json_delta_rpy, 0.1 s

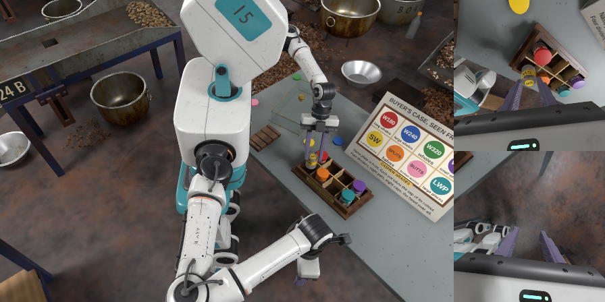R 291 -400 178, 0 0 -100, 0 -100 0, 57. L 394 61 113, -3 -41 -91, 100 -8 0, 41. Base. Camera 137 -712 1109, -6 62 -78, 100 6 -3

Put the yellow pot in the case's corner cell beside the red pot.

{"left": {"position": {"x": 0.2, "y": 0.8, "z": -10.1}, "grip": 0.27}}
